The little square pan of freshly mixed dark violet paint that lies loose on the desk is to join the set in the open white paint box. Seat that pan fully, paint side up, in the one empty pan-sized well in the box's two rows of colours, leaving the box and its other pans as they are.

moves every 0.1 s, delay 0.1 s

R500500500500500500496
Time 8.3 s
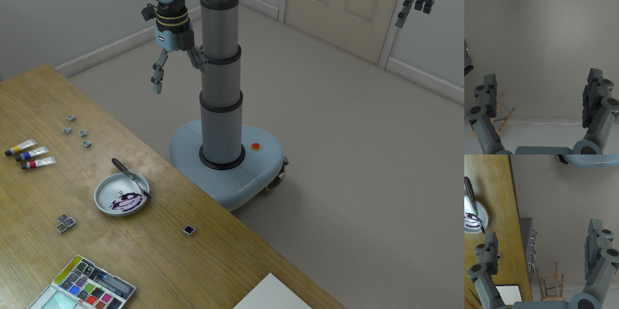C546 R468642445499600500570501571104e394585473 L619636512499600500571501571104e566604565

R500497496
R501493490500499500487
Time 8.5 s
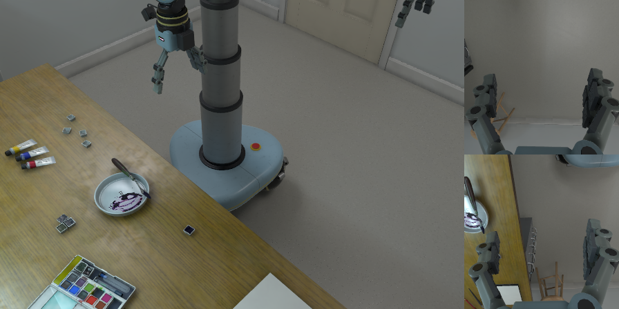C546 R468642445499600500570500571100e394585473 L619636512499600500571501571104e566604565

R502486479499498500500
R503479466498498500482
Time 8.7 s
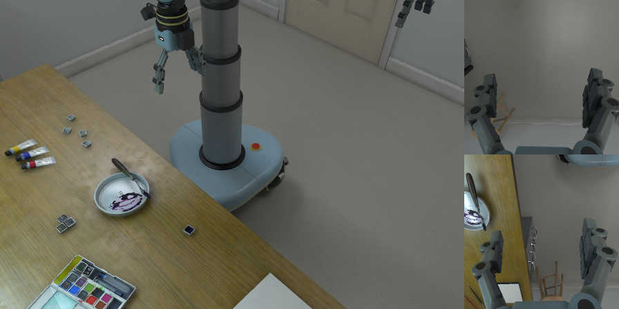C546 R468640442499600500570500572089e394584471 L619636512499600500571501571104e566604565

R503473457498497501500
R503472455498497501482
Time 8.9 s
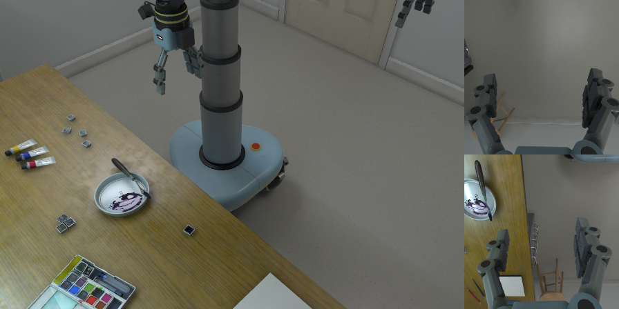C546 R469635434499600499568502573077e395580465 L619636512499600500571501571104e566604565

R503472455498497500500 L500499501
R504472455498497500482
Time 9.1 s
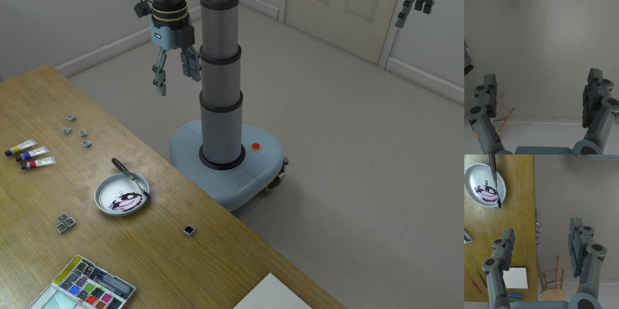C546 R470629424498600498567503574065e397577459 L619636512499600500571501571104e565604565

R504472455497497501500
R504473456497497501482 L500500500
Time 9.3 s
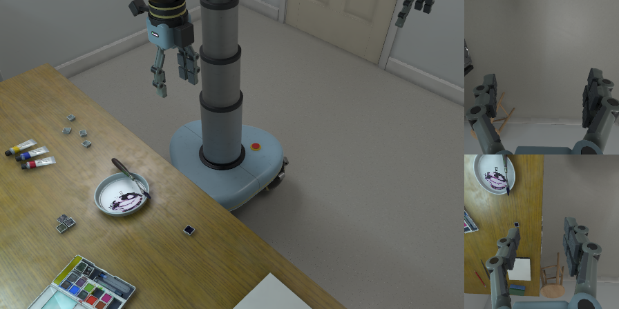C546 R471623414499600497565503576053e401575455 L619636512499600500571501571104e566604565

R504472455497497501500
R504472455497497500487
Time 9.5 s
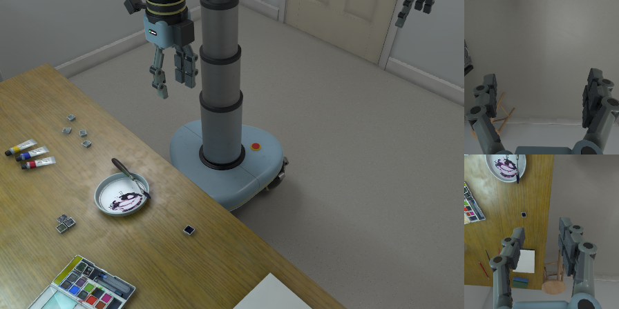C546 R471617405498600495563505577041e406576451 L619636512499600500571501571104e566604565

R503473455497497501500
R503473456497497501500
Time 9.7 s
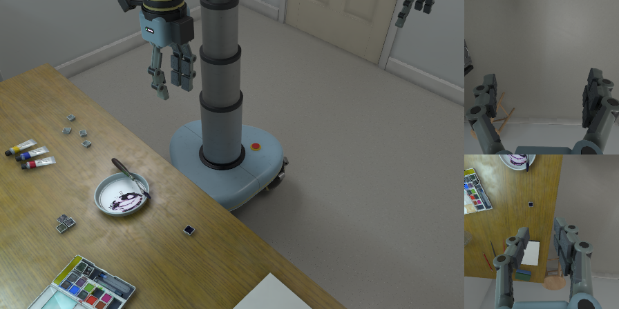C546 R472611395499600494561505579034e413577448 L619636512499600500571501571104e566604565

R504474459497497501500
R504477463496497501500
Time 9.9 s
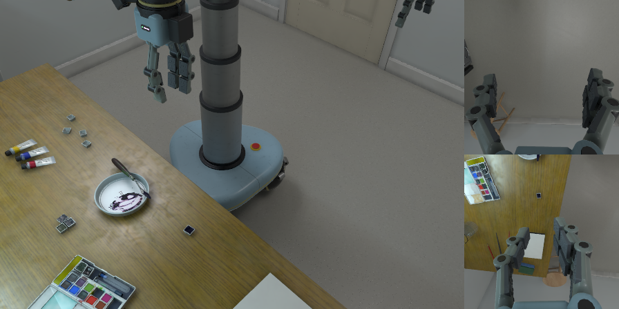C546 R473605386499600493559506580034e421577444 L619636512499600500571500571104e565604565

R502483471
R501489481497499500500
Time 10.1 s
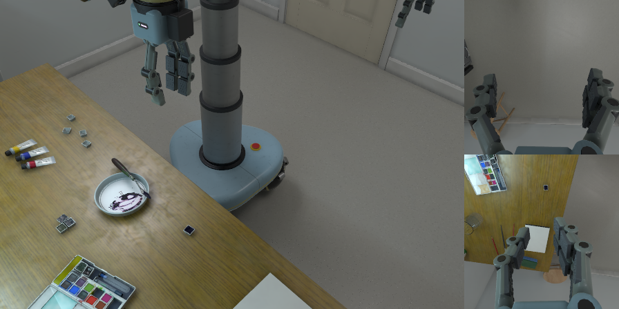C546 R474600378498600491558508581034e428576440 L619636512499600500571500571104e565604565

R500495490498499500500
hold
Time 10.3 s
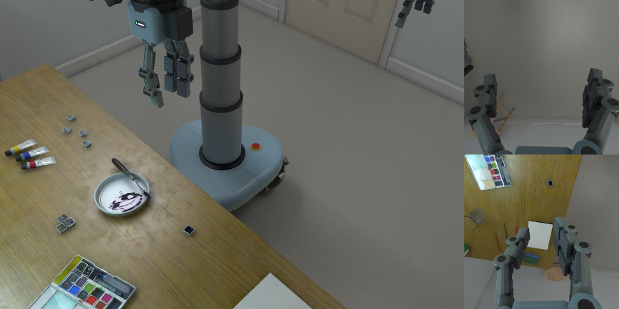C546 R474598375499600490557508582034e432575438 L619636512499600500571501571104e566604565

hold
hold
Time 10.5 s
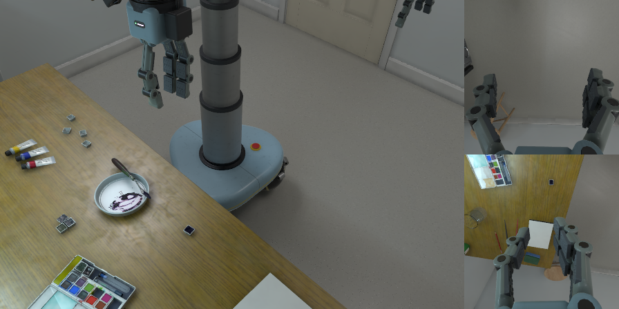C546 R474598374499600490557509582034e432575438 L619636512499600500571501571104e566604565

hold
hold
R500502500 L500502500
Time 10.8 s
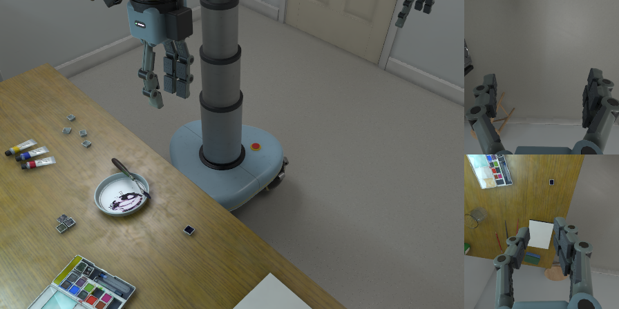C546 R474598374499599490557509582034e432575438 L619636512499600500571501571104e566604565

R500506500e500507500 L500506500e500507500
R500510501e500512500 L499511501e500512500
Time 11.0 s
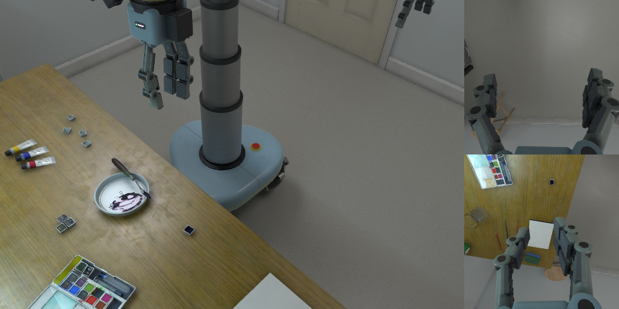C546 R474599374499599490557509582034e432575438 L619637512499600500571501571104e566604565

R500514501e500516499 L499515501e500516500
R500517500e500518500 L500517500e500518500
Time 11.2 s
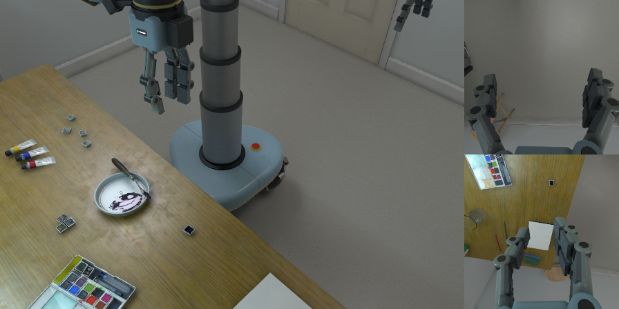C546 R474602374498599490557509582034e432578438 L619640512499600500571501571104e565607565

R500522500e500521500 L500522500e500521500
R500525500e499523501 L500525500e499522501
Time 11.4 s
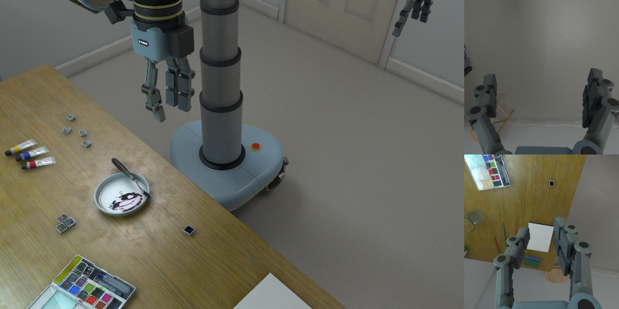C546 R474606374498599490557509582034e432581438 L619644512499600500571501571104e565611565

R500525501e499523501 L500525500e499522501
R500522501e499522500 L500522500e500522500
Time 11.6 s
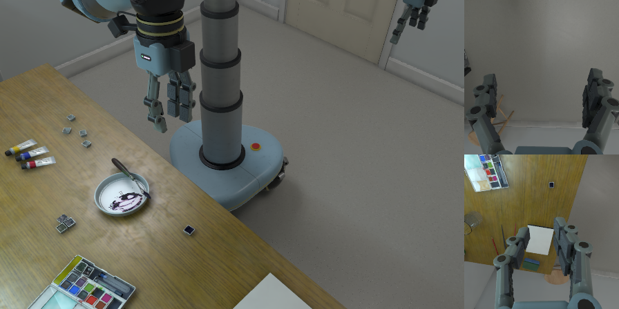C546 R474612374498599490557509582034e432586438 L619650512499600500571501571104e565616565

R499521500e499522500 L500521501e500522500
R499521500e500521499 L500521501e500522500
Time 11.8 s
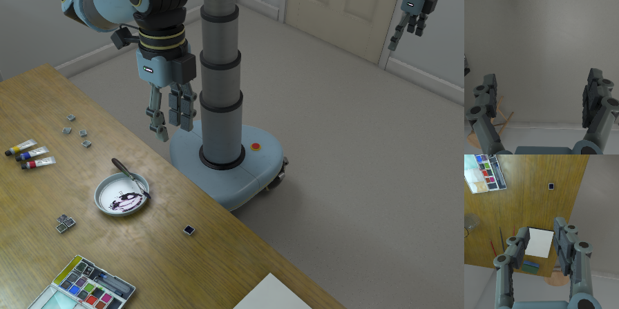C546 R474617375498599490557509582034e432591439 L619655512499600500571501571104e565620565

R500521500e500521500 L500522500e500522500
R500520501e500521499 L500520500e500521499
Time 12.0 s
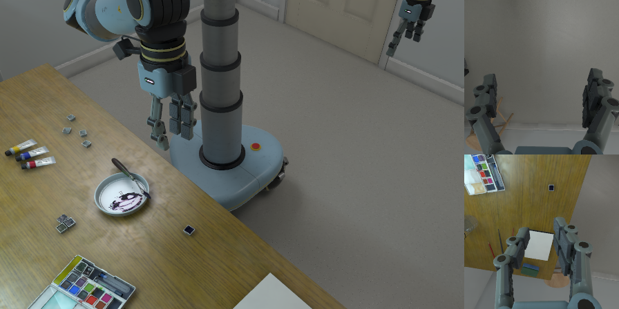C546 R474621374498599490557509582034e431596438 L619659512499600500571501571104e565625565

R500520501e500521499 L500520500e500522500
R500521501e500522499 L500522500e500522500
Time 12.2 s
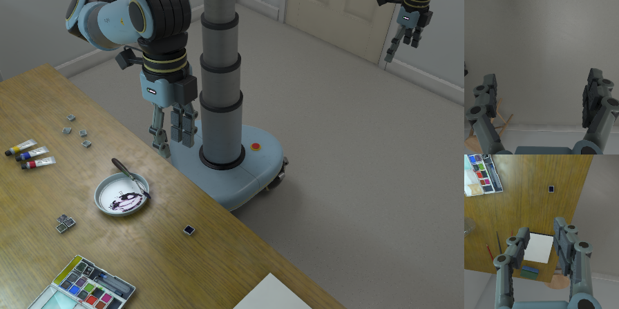C546 R474626374498599490557509582034e431600438 L619664512499600500571501571104e565630565

R500521500e500522499 L500522500e500522500
R500522500e500521499 L500522500e500522500
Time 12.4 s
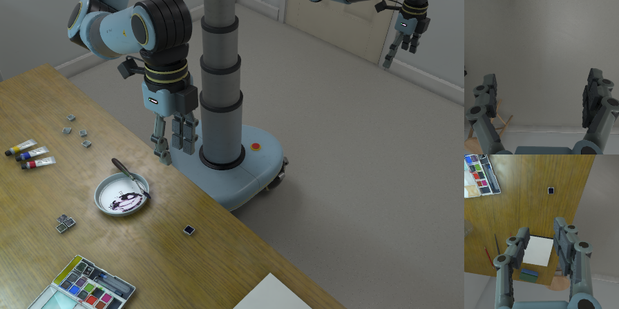C546 R474631375498599490557509582034e431605438 L619669512499600500571501571104e565635565

R500521501e500521499 L500521500e500522500
R500520501500500501500e500521499 L499521501e500522500
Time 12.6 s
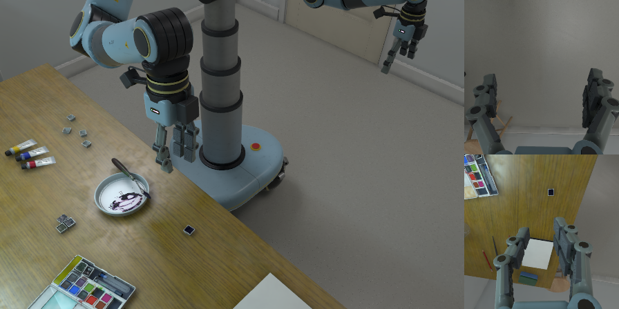C546 R474635374498599490557509582034e431609438 L619674512499600500571501571104e565639565

R500518500e500520498 L499521501e500522500
R500520500e499520499 L499525501501500501500e500522500
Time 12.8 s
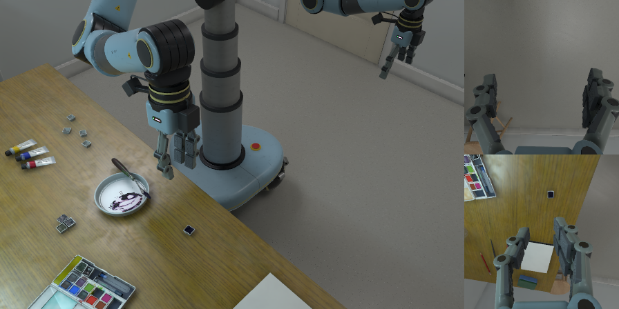C546 R474640375498599490557510582034e431614438 L619678512499600500571501571104e565644565

R500520501e498520499 L499526501e500522500
R500519500e499520498 L499524502501500501500e500522500
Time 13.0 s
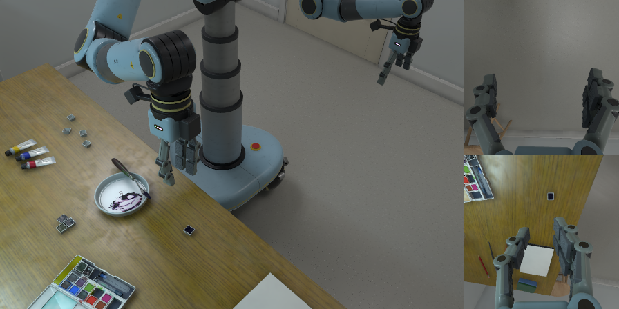C546 R474644375498599490557510582034e431618437 L618684512498600501571501571104e565649565

R500519500e499520498 L498524502e500523501
R500521501e498520498 L498526502501500501500e500523501
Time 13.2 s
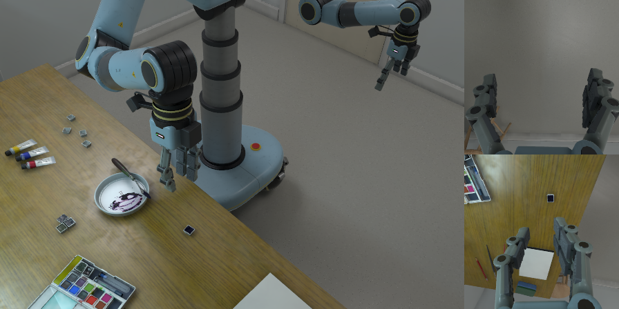C546 R474648374497599490557510582034e430622437 L618689513498600501571501571104e565654565

R500521501e498520499 L498527502e500523500
R500520500e498519498 L499526502501500501500e500523500
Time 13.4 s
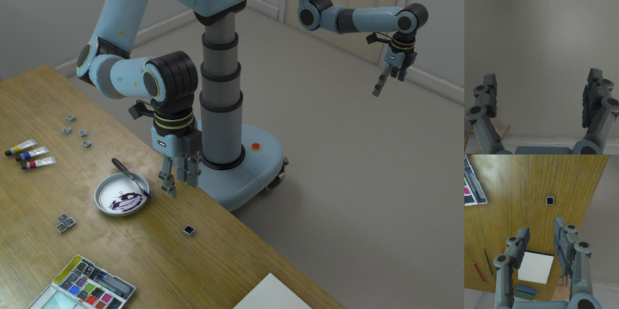C546 R474653375497599490557510582034e430627437 L618695513497600502571501571104e565659565

R500520500e498520498 L498527502501500501500e500523500
R500521500e498520498 L498527502501500501500e500523500
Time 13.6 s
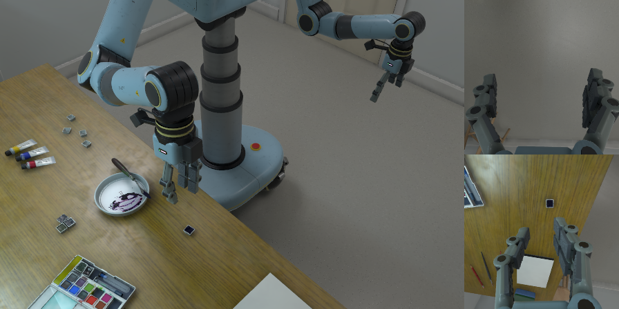C546 R474657375497599490557510582034e430631437 L617700513496600503571501571104e565664565

R499520500e497519498 L498526502501500501500e499523500
R499519501e497519498 L498526502501500501500e500523500
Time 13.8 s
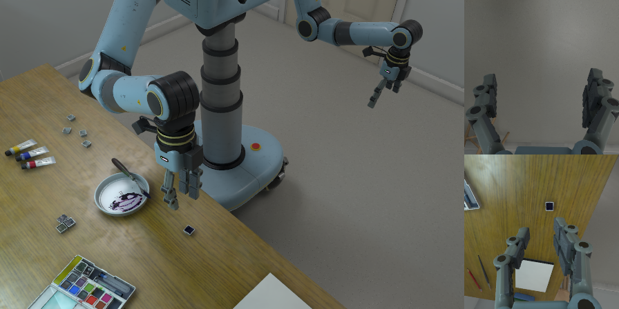C546 R474662374497599490557510582034e429635436 L617706514495600504571501571104e565669565

R500520501e497519498 L498528502501500501500e500524500
R500520500e498519498 L498527503501500501500e500524500
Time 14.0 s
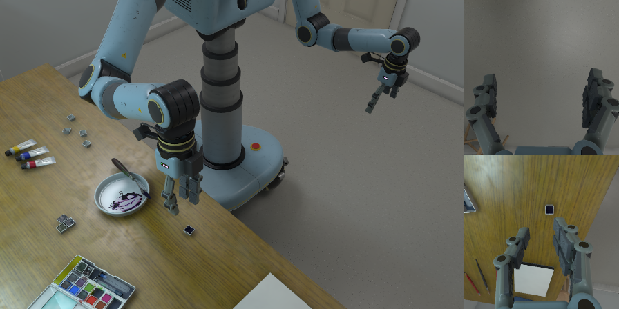C546 R474666375497599490557510582034e428639436 L617712514495600504571501571104e565674565

R500517500e497517497 L498523502501500501500e500523500
R500512501e497514496 L498517502501500501500e501520499
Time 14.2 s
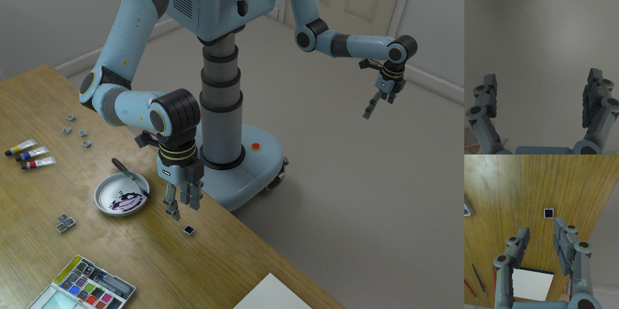C546 R474670374497599490557510582034e428644435 L616718515494600505571501571104e565679566

R500507501e498509497 L498512501e501514499
R500503500 L499506501
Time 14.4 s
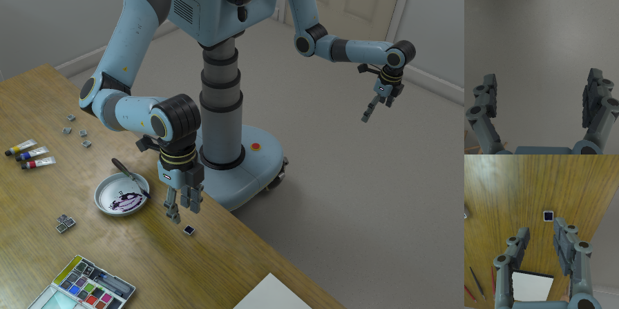C546 R474673375497599490557510582034e427647435 L616721515493600506571501571104e565683565

hold
hold
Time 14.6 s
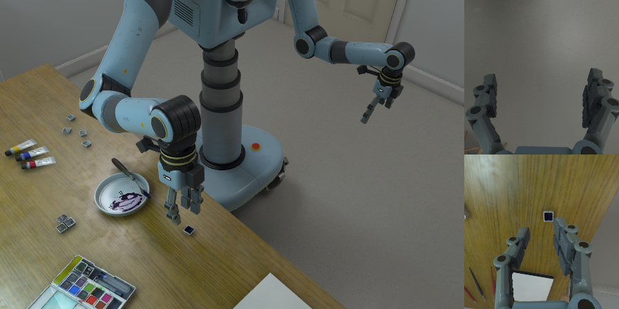C546 R474673374498599490557510582034e427648434 L616722515493600506571501571104e565685565

hold
hold
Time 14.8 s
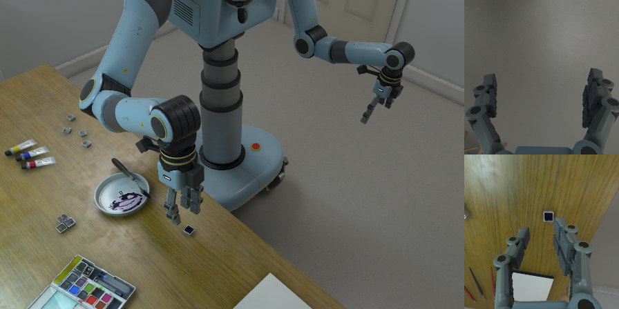C546 R474673374498599490557510582034e427648434 L616722515493600506571501571104e565685566

hold
R500504501
R501509501
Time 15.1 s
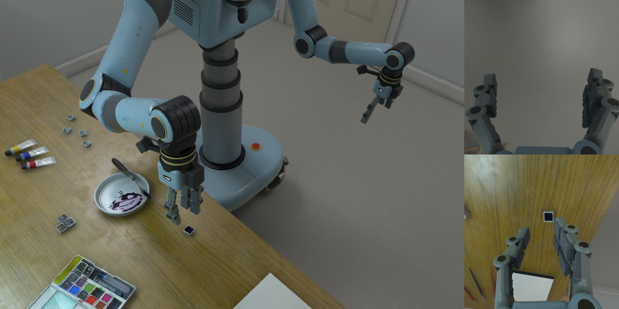C546 R474673374498599490557510582034e427648434 L616722515493600506571501571104e565685566

R503514501
R503517502500499499497
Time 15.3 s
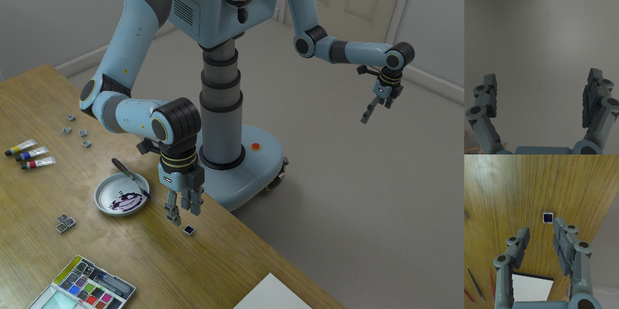C546 R475675375498599490557510582034e427649435 L616722515493600506571501571104e565685566

R503519502
R502519501
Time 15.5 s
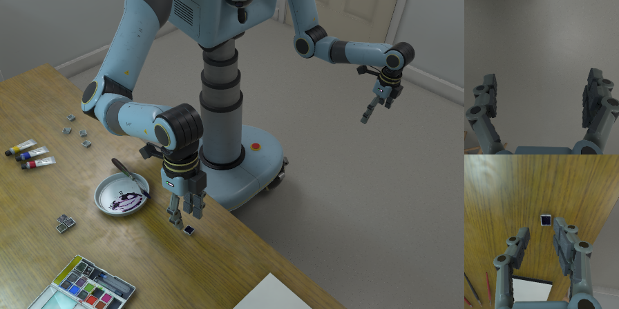C546 R475679375498599490557510582031e427650436 L616722515493600506571501571104e565685566

R502518501
R501515501
